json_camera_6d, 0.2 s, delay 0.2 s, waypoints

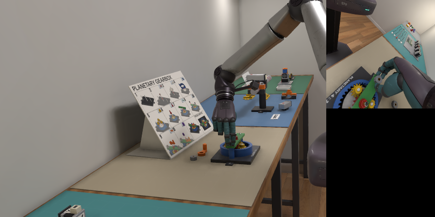R 225 108 1367, 8 98 20, -19 21 -96, 18, tips 14 29 124, 24 63 125, 6 62 125, -9 40 62, -21 40 56. Camera 467, -8 -98 -20
{"arm": {"position": [0.225, 0.108, 1.367], "rotation": [0.978, -0.036, -0.206, -0.194, 0.215, -0.957], "gripper": 0.018, "thumb": [0.014, 0.029, 0.124], "index": [0.024, 0.063, 0.125], "middle": [0.006, 0.062, 0.125], "ring": [-0.009, 0.040, 0.062], "little": [-0.021, 0.040, 0.056]}}

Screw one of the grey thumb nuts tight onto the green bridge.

{"arm": {"position": [0.226, 0.108, 1.367], "rotation": [0.295, 0.162, -0.942, -0.952, 0.133, -0.275], "gripper": 0.003, "thumb": [0.016, 0.039, 0.122], "index": [0.023, 0.059, 0.125], "middle": [0.006, 0.059, 0.124], "ring": [-0.010, 0.041, 0.057], "little": [-0.021, 0.041, 0.052]}}
